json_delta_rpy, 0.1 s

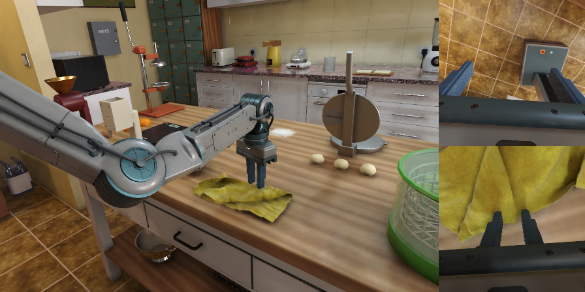R 565 -634 30, 0 0 -100, 54 84 0, 27. L 450 378 336, 0 0 -100, 0 -100 0, 110. Camera -95 -826 427, 84 38 -38, 38 -92 -6

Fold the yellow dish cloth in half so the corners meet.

{"right": {"position": {"x": -0.1, "y": 0.2, "z": -1.2}}}
